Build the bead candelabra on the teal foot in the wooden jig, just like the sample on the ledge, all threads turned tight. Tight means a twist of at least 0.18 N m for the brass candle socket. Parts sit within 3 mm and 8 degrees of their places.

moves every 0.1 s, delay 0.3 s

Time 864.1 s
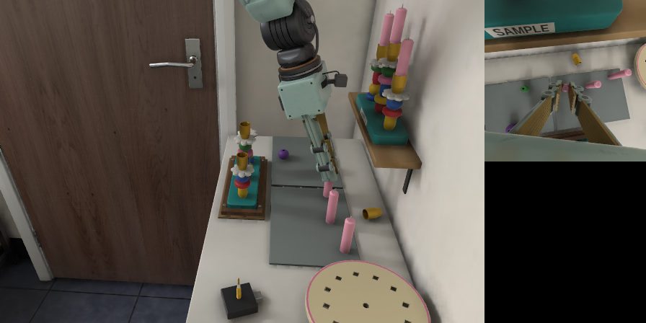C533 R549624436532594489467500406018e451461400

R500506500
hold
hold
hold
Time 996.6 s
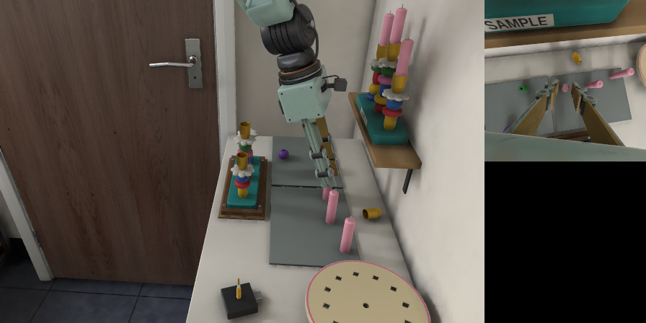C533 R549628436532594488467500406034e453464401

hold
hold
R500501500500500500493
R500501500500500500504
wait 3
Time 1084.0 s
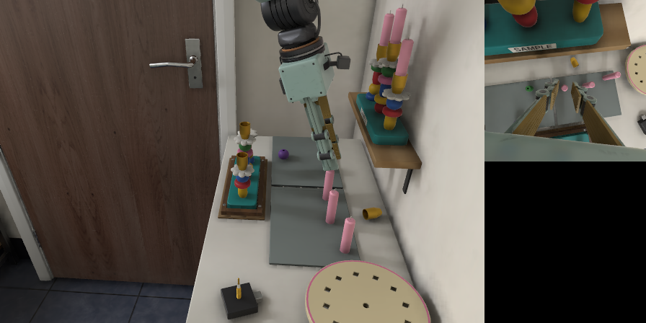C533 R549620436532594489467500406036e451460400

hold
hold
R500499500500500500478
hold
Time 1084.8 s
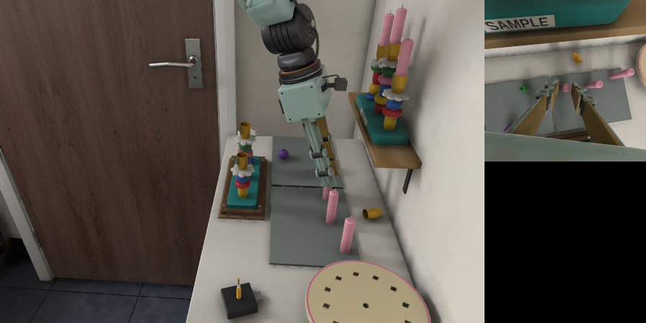C533 R549628436532594489467500406024e453464401

R499500500500500500493
R499500500500500500504
R500500500
hold
hold
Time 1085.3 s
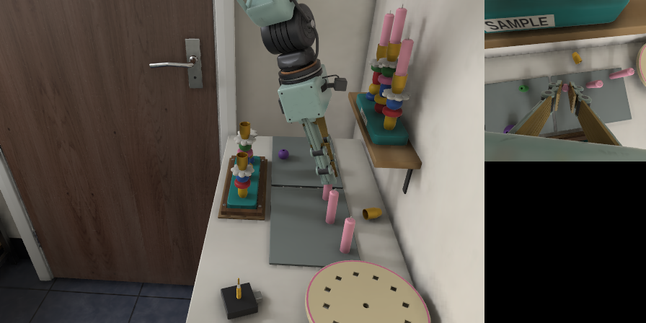C533 R549628436532594489467500406018e453464401

hold
hold
R500491500
R500484500
R499490500
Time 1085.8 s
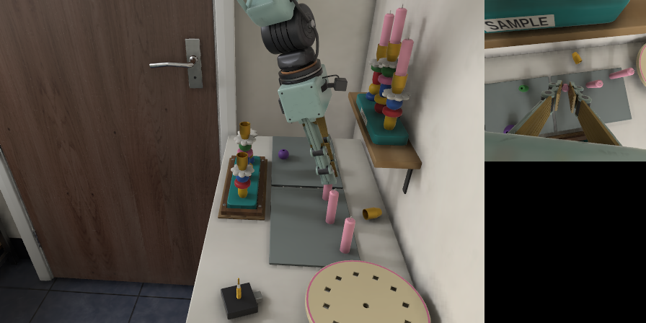C533 R549628436532594489467500406018e453464401

R500504500
R501512500
R500510500
R500506500
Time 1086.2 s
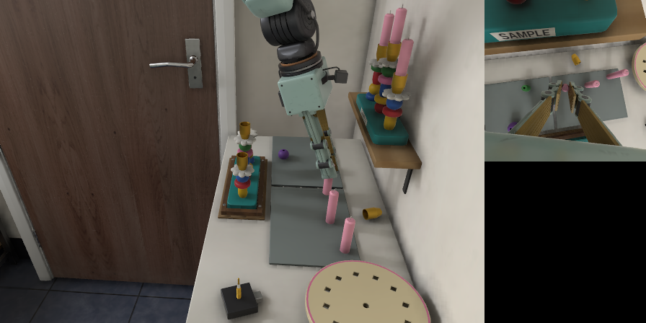C533 R549626436532594488467500406018e452462401

hold
hold
hold
R500500500500500500511
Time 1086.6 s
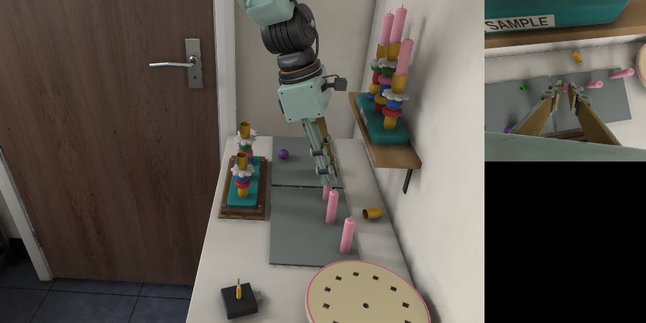C533 R549628436532594489467500406018e453464401

R500500500
hold
hold
hold
hold
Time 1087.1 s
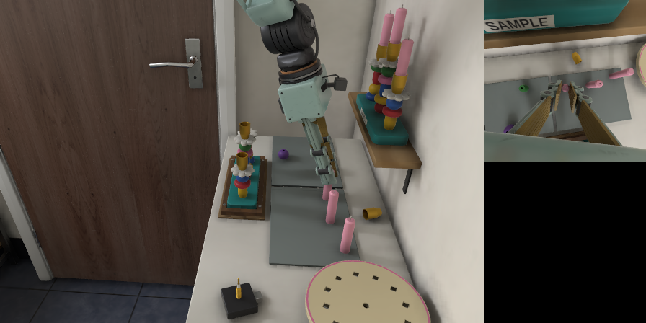C533 R549628436532594489467500406030e453464401

R500483500
R500468500500500500506
R499467500
R500481500
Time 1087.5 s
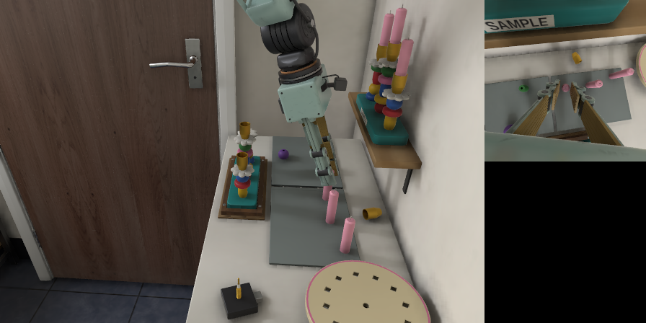C533 R549626436532594489467500406030e452462401

R500493499
hold
hold
hold
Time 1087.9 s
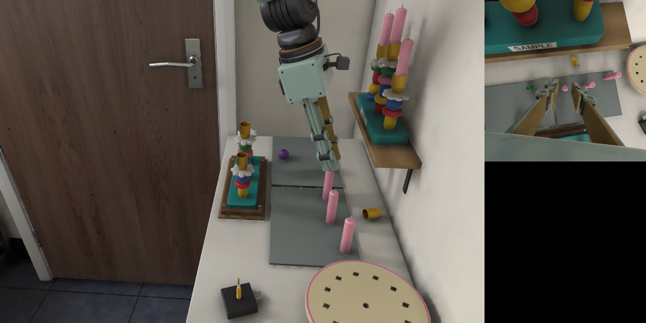C533 R549616436532594489467500406036e449456399

hold
hold
R501516501
R501530501
R501533500
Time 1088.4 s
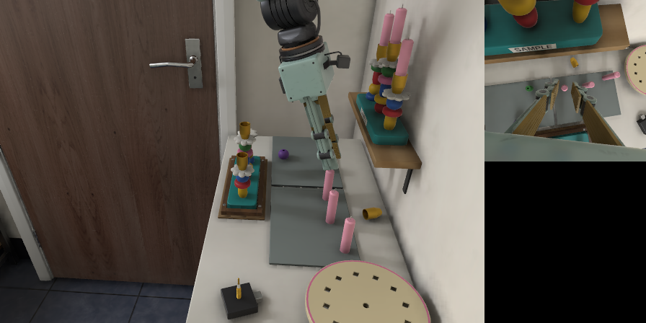C533 R549616436532594489467500406036e449456399

R499522499
R499510500
hold
hold
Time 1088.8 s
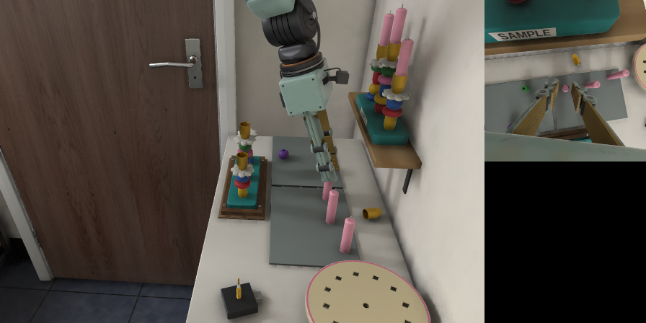C533 R549626436532594488467499406036e453463401

R500499500500500500478
hold
hold
hold
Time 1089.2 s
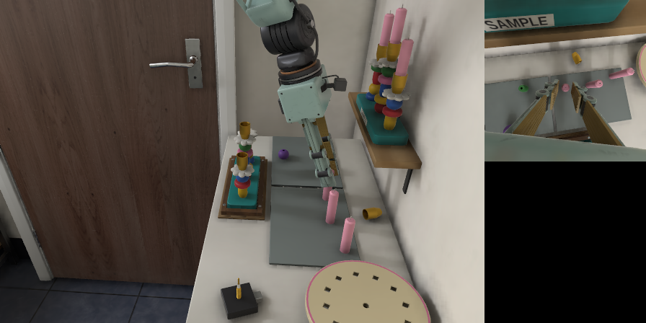C533 R549628436532594489467500406036e453464401

hold
hold
R500501500500500500493
R500501500500500500504
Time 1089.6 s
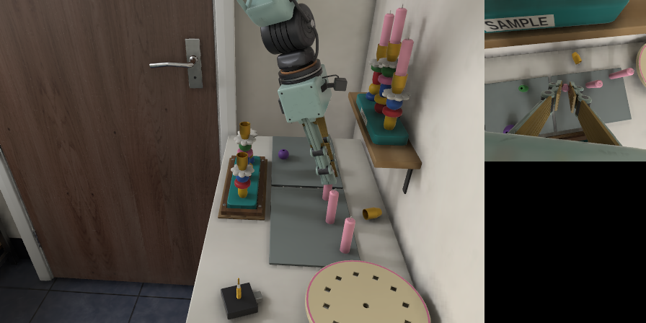C533 R549628436532594488467500406018e453464401

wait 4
R500491500
R500484500
R500490500
R501504500
R501512500
R500509500
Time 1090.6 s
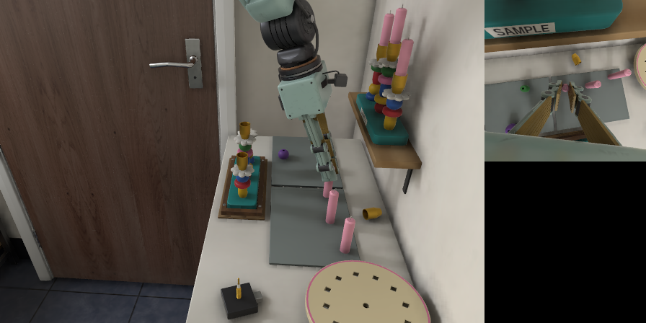C533 R549624436532594489467500406018e451461401

R500506500
hold
R500500500
hold
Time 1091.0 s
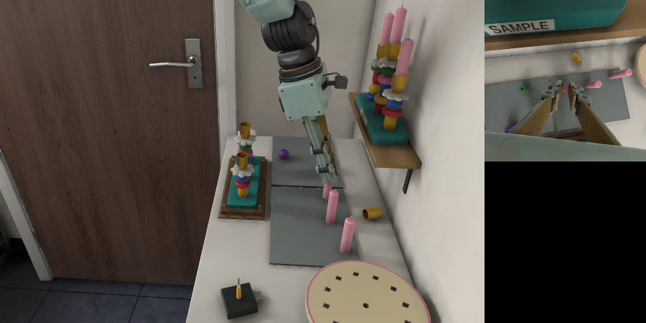C533 R549628436532594488467500406018e453464401

R500500500500500500511
R500500500
hold
hold
hold
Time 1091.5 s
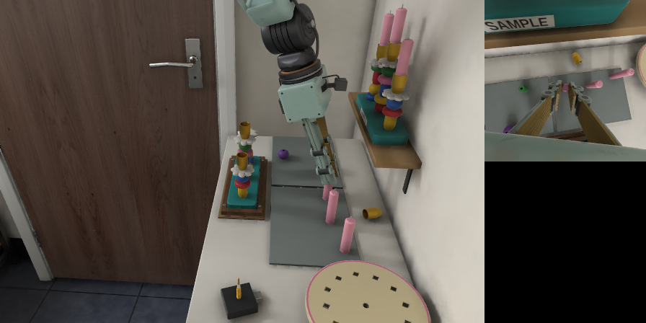C533 R549628436532594489467500406018e453464401

hold
hold
hold
R500483500
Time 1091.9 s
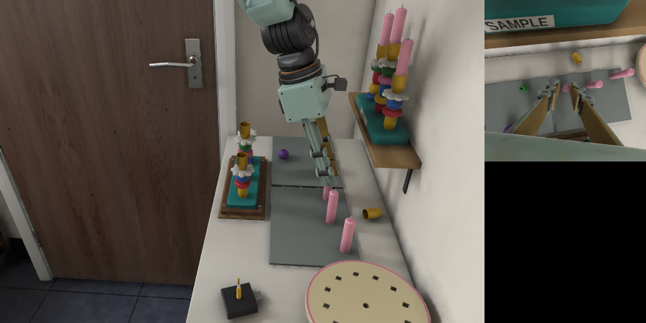C533 R549628436532594489467500406030e453464401

R500468500500500500506
R499467500
R500481500
R500493500
hold
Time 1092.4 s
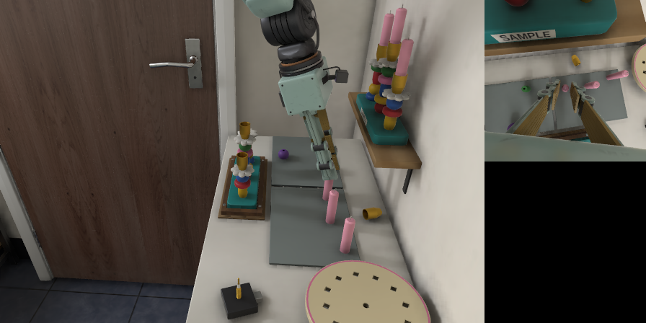C533 R549618436533594489467500406036e449457399

hold
hold
hold
hold
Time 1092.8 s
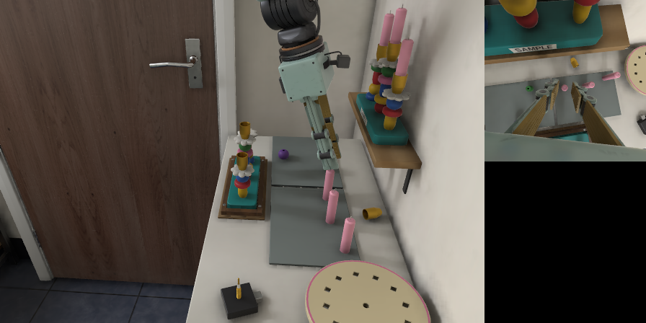C533 R549616436532594489467500406036e449456399

R500515500
R500530500
R501533500
R500523499
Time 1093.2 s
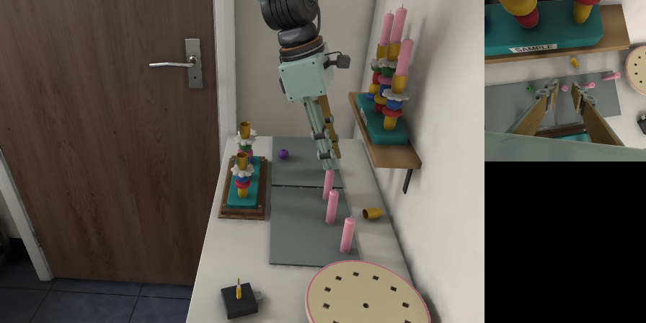C533 R549617436532594489467500406036e449458399

R500509500
R499504500
R499500500
R500500500500500500478
